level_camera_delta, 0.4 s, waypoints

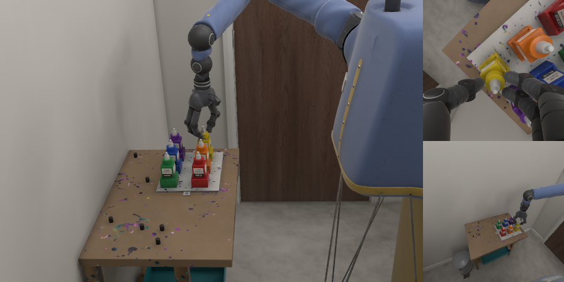R -81 821 1669, -4 100 4, -74 0 -67, 31, tips 0 -27 176, 15 27 177, -15 26 177. Base. Camera 946, -3 46 89, 100 6 0

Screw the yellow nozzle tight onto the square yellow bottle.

R498500500502414501501t500500500i500499500m500500500
